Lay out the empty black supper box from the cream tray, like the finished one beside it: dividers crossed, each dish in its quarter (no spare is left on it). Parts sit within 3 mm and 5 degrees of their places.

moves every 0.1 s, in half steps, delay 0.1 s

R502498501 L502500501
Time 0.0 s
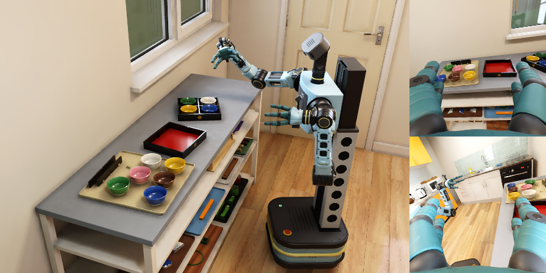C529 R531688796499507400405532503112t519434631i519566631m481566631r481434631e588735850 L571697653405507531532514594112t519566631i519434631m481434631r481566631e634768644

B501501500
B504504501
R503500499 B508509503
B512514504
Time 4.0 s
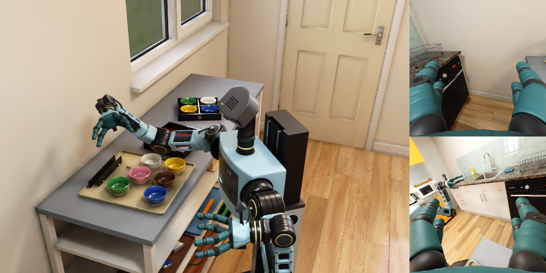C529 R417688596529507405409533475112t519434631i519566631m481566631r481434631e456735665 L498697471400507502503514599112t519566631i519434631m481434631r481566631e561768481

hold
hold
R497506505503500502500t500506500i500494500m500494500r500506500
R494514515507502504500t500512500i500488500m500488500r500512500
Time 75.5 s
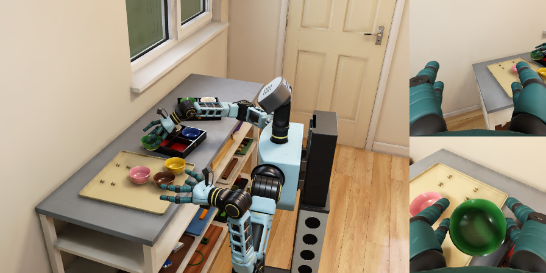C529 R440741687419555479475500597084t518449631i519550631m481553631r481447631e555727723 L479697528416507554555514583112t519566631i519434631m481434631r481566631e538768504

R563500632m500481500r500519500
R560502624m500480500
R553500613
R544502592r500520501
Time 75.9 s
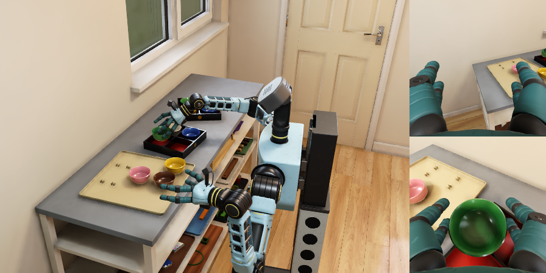C529 R450742709419554479475500597084t518449631i519550631m481553630r481448631e570725728 L479697529416507554555514583112t519566631i519434631m481434631r481566631e538768504

R532500569m500479501
R523500545r500521501
hold
Rm500478501r500522501
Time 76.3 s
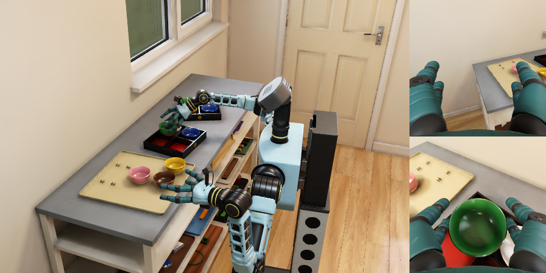C529 R456742722419554479475500597084t518449631i519550631m481552631r481447630e577723729 L479697529416507554554514583112t519566631i519434631m481434631r481566631e538768504

hold
Rm500477501
Rr500522501
Rr500523501
Rm500476501
R502498497r500524501
hold
Rm500475500
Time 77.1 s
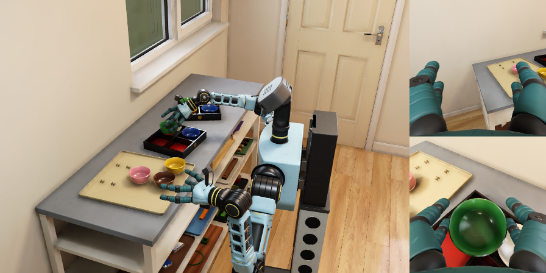C529 R457743723419555480476500597084t518449631i519550631m481552631r481448631e577723729 L479697529416507554554514583112t519566631i519434631m481434631r481566631e538768504

R501498498
Rm500474500r500525500
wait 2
R485500494m500473500
R469502489501500498500r500526500
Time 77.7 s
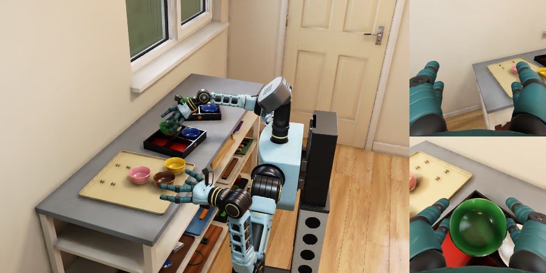C529 R456743723419555480476500597084t518449631i519550631m481553631r481448631e577723729 L479697529416507554554514583112t519566631i519434631m481434631r481566631e538768504

R455510486m500472499
R450516487
R459528488r500527500
R468540491m500472499
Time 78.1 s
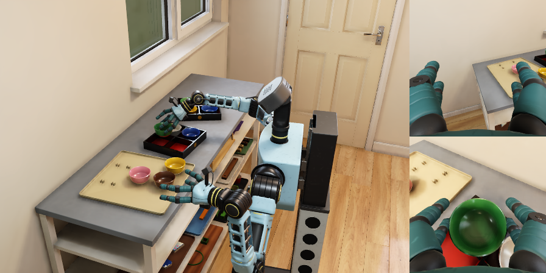C529 R449745721419556479475500597084t518449631i519550631m481552631r481448631e570725728 L479697529416507554554514583112t519566631i519434631m481434631r481566631e538768504

R483550493m500471499
R493552496r500528500
R500548500
R502540501
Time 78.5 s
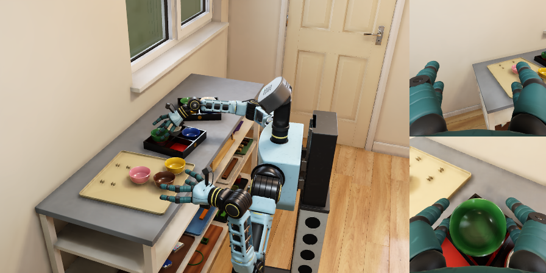C529 R445753720419555480476500597084t518449631i519550631m481552631r481448631e566728727 L479697529416507554554514583112t519566631i519434631m481434631r481566631e538768504

R503530499m500470499
R503520499t500493500i500507500m500476501r500523502
R503512499t500489500i500511500m500482504r500517505
R503506499m500484505r500515505
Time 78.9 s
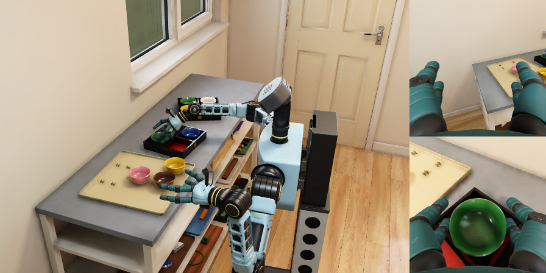C529 R445758720419555480476500597091t518446631i519553631m481552631r481447631e567730727 L479697529416507554554514583112t519566631i519434631m481434631r481566631e538768504

Rm500485505r500514505
Rm500487503r500512503
Rm500489502r500511502
Rm500491501r500509501
Rm500493501r500508501
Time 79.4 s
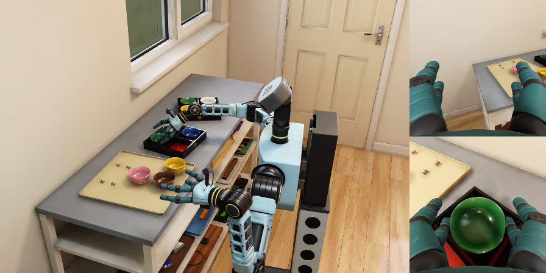C529 R446759720419555480476500597107t518438631i519561631m481553634r481447634e567730727 L479697528416507554554514583112t519566631i519434631m481434631r481566631e538768504

Rm500494501r500506501
Rm500496500r500504500
Rm500498500r500503500
Rm500499500r500501499
Rm500501499r500500499
Rm500502499r500499499
Rm500503499r500498499
Rm500505499r500496499
Rm500506499r500495499
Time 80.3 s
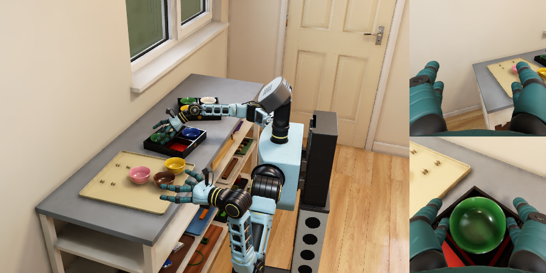C529 R446759720419555480476500597107t518438631i519561631m481556633r481444632e567730727 L479697529416507554554514583112t519566631i519434631m481434631r481566631e538768504

Rm500505499r500495499
Rm500503499
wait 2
R503488499
R503474499t500499500i500501500m500502500r500498500
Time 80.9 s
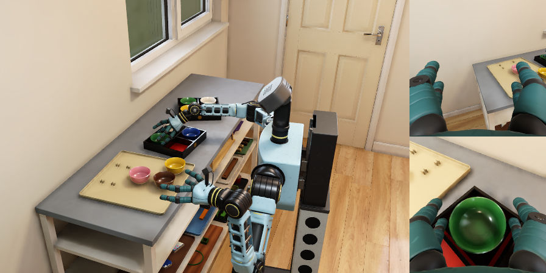C529 R446759720419555480476500597107t518438631i519561631m481561631r481439631e567730727 L479697529416507554554514583112t519566631i519434631m481434631r481566631e538768504

R503458495
R506448490m500501500
R512448470500496500500
R521454447501492498500
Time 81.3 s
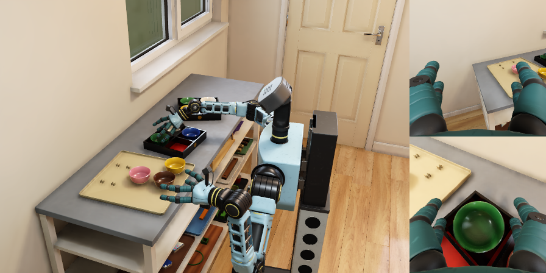C529 R446754719419555480476500597109t518437631i519562631m481563631r481437631e567729727 L479697529416507554554514583112t519566631i519434631m481434631r481566631e538768504

R530466420502486497500
R537474399500482496500
R543484384501480494500
R547490373501478494500e510490503
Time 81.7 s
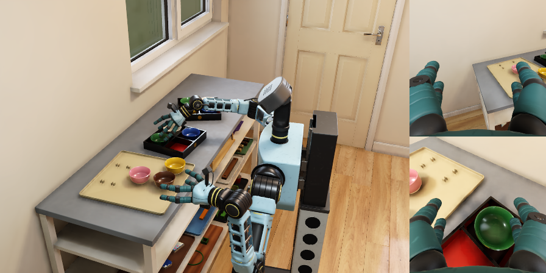C529 R450747708421557475470500595109t518437631i519562631m481563631r481437631e569726728 L479697529416507554554514583112t519566631i519434631m481434631r481566631e538768504

R549496369501476494500e503490502
R550496368501476494500
R550498368501474494500
R549500369501476494500
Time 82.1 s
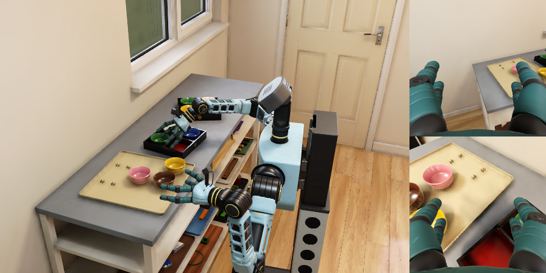C529 R457746687427559467459500591109t518437631i519562631m481563631r481437631e570725728 L479697529416507554554514583112t519566631i519434631m481434631r481566631e538768504

R544504382503478495500
R538506397503480495500
R529512422502484497500
R521514447500488496500
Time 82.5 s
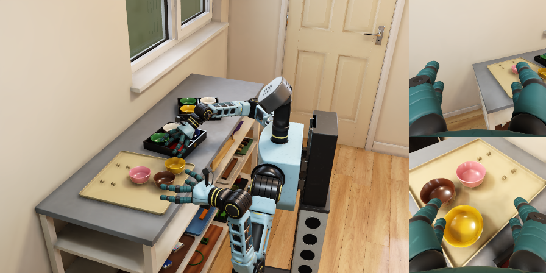C529 R465746667433562459448499585109t518437631i519562631m481563631r481437631e566726727 L479697528416507554554514583112t519566631i519434631m481434631r481566631e538768504

R513512473
hold
R502500497500498500500
hold
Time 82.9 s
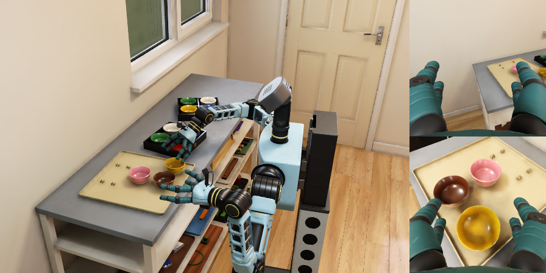C529 R467748660437564456443500582109t518437631i519562631m481563631r481437631e564727727 L479697528416507554554514583112t519566631i519434631m481434631r481566631e538768504

hold
hold
R503500499
R503502499
R503514502
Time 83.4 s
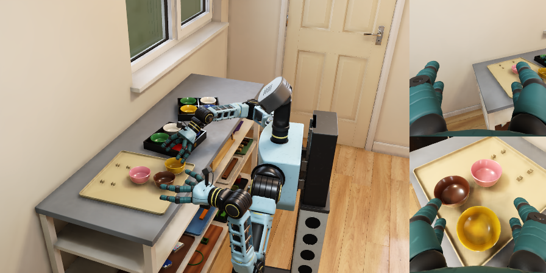C529 R467748660437564456443500582109t518437631i519562631m481563631r481437631e564727727 L479697528416507554554514583112t519566631i519434631m481434631r481566631e538768504

R502528504
R502540504
R502546501
R502540501
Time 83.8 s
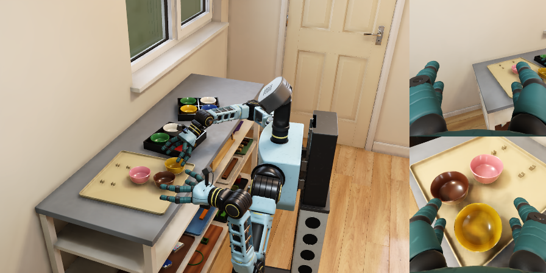C529 R467753660437564456443500582109t518437631i519562631m481563631r481437631e565728727 L479697528416507554554514583112t519566631i519434631m481434631r481566631e538768504

R503530499t500506500i500494500m500495500r500505500
R503518499t500512500i500488500m500489500r500511500
R503512499m500489500r500511500
Rt500503501i500495501m500495501r500505501
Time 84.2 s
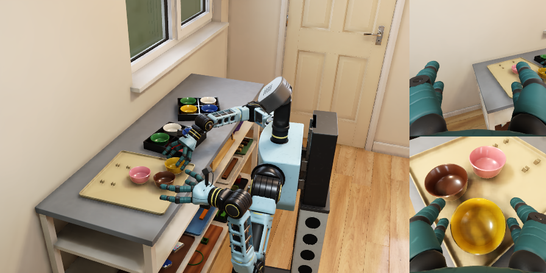C529 R467758660437564456443500582093t518446631i519555631m481556632r481444632e566730726 L479697528416507554554514583112t519566631i519434631m481434631r481566631e538768504

Rt500506501i500489501m500489501r500511501
Rt500511501i500482501m500481501r500519501
Rt500512500i500481500m500479501r500521501
Rt500508500i500487500
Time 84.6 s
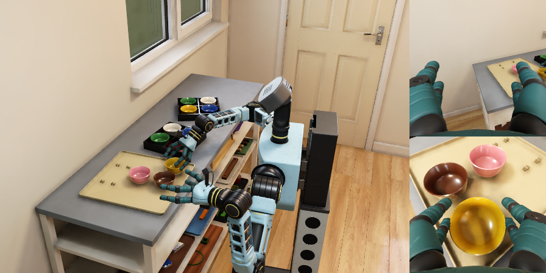C529 R467759660437564456443500582069t518455632i519541633m481552632r481448632e566730726 L479697528416507554554514583112t519566631i519434631m481434631r481566631e538768504

Rt500492499i500513499m500499499r500502499
hold
Rm500498499r500503499
Rm500496499
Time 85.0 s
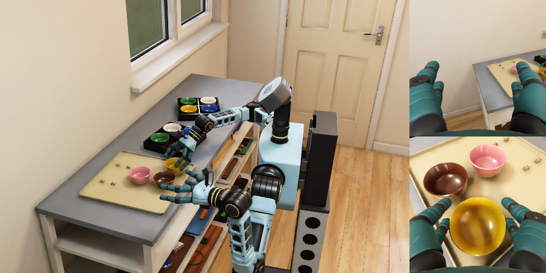C529 R467759660437564456443500582079t518451632i519546632m481553631r481447631e566730726 L479697528416507554554514583112t519566631i519434631m481434631r481566631e538768504

Rm500496500r500505500
R502492501m500495500
R502482501r500506501
R502466501
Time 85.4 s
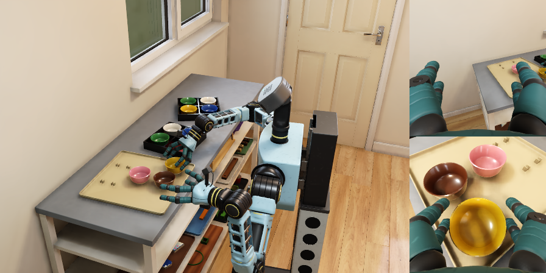C529 R467758660437564456443500582085t518450631i519550632m481553630r481447630e566730726 L479697528416507554554514583112t519566631i519434631m481434631r481566631e538768504

R503448499m500494501r500506501
R504436505r500507501
R506432513m500493502
R510438531499504502500
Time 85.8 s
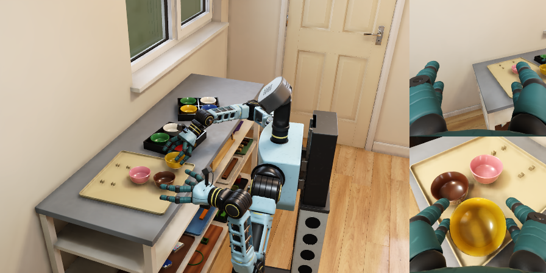C529 R467750661437564456443500582085t518450631i519551632m481553630r481447630e565728727 L479697528416507554554514583112t519566631i519434631m481434631r481566631e538768504

R515448550499508502500m500492502r500508501
R521460572500516500500
R525474593500520500500m500491501
R530486609500524500500r500509502
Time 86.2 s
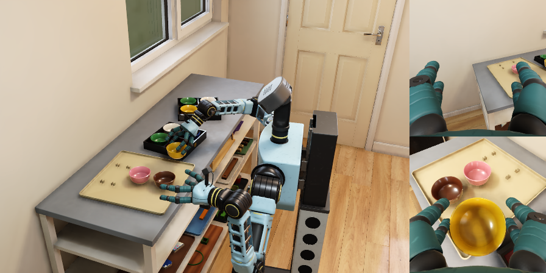C529 R470742669434563459448500585085t518450631i519551632m481553631r481447630e570724728 L479697528416507554554514583112t519566631i519434631m481434631r481566631e538768504

R534496618500526500500
R535502624500528500500m500490501
R535506624500528500500r500510501
R533506616502526501500r500511501
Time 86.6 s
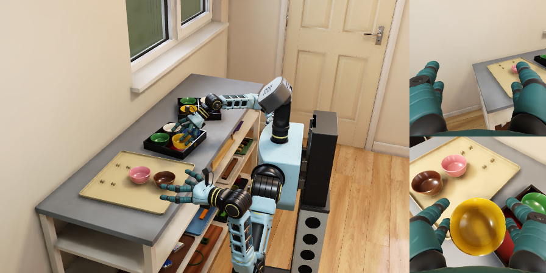C529 R475741689429563469461500592085t518450631i519551632m481552631r481447631e584719730 L479697529416507554555514583112t519566631i519434631m481434631r481566631e538768504

R528504604503524499500
R524502583501520498500m500489501
R518502561501514498500r500512501
R512502539500508500500
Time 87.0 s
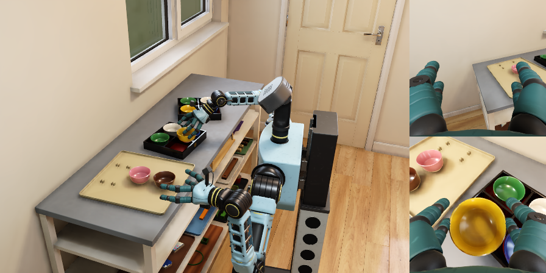C529 R479743706426563479473500596085t518450631i519551632m481552631r481448631e595715729 L479697529416507554554514583112t519566631i519434631m481434631r481566631e538768504

R507500520m500488501
hold
Rm500487501r500513501
Rr500513500
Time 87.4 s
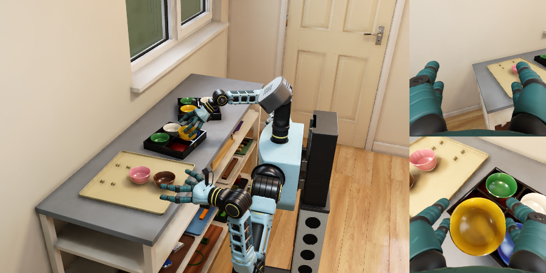C529 R480743710425563481475500597085t518450631i519551632m481552631r481448631e597713728 L479697529416507554554514583112t519566631i519434631m481434631r481566631e538768504

hold
R499498497r500514500
R485498494m500486501
R469502489500502500500
R455508486
R451516486m500485501r500514501
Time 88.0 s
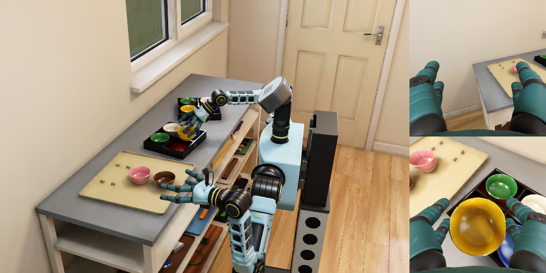C529 R478743709425563481476500597085t518450631i519551632m481552631r481448630e595715729 L479697529416507554554514583112t519566631i519434631m481434631r481566631e538768504

R459528488r500515501
R471540490m500485500
R485550494m500484500
R495552497r500516501
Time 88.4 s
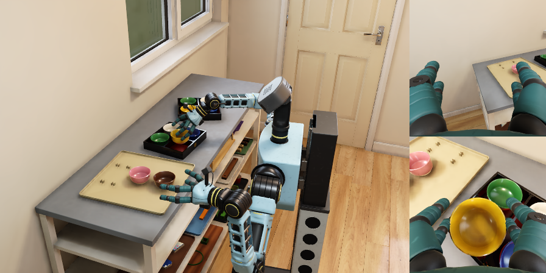C529 R470747707425563481476500597085t518450631i519551632m481552631r481448630e587719730 L479697529416507554554514583112t519566631i519434631m481434631r481566631e538768504

R498546499
R501540498m500484501
R503530499m500483501
R503520499t500493500i500506500m500490503r500510503
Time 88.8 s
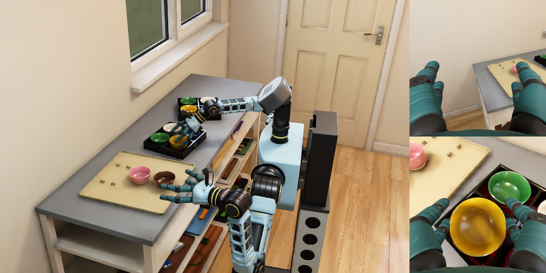C529 R469756707425563481476500597085t518450631i519551632m481552630r481448630e586721730 L479697529416507554554514583112t519566631i519434631m481434631r481566631e538768504

R503512499t500489500i500511500m500496504r500504505
Rm500498504r500502505
R503504499m500499503r500501503
Rm500500502r500500501
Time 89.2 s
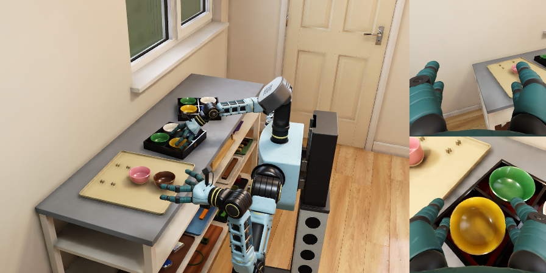C529 R469758707425563482476500597103t518440631i519559632m481553633r481446634e586721730 L479697529416507554554514583112t519566631i519434631m481434631r481566631e538768504

Rm500501501r500499500
Rm500502500r500498499
Rm500503499r500497499
Rm500504498r500496498
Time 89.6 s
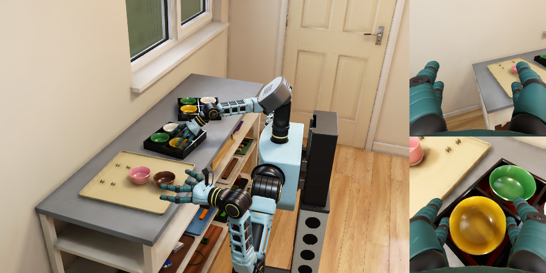C529 R469759707425563482476500597107t518438631i519562632m481556634r481444634e586721730 L479697529416507554554514583112t519566631i519434631m481434631r481566631e538768504

Rm500505498r500495498
Rm500504498r500496498
hold
hold
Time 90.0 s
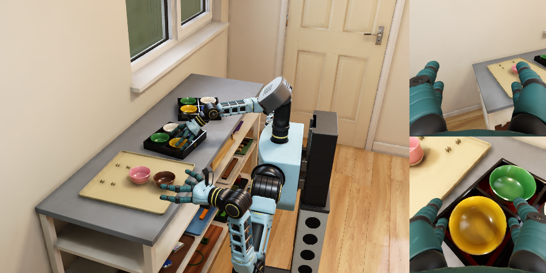C529 R469759707425563482476500597107t518438631i519562632m481561632r481439632e586721730 L479697529416507554554514583112t519566631i519434631m481434631r481566631e538768504

R501488498m500501499
R501476498t500495500i500504500m500505500r500495500
R501458498m500505500
R503442499t500497500
R506424501
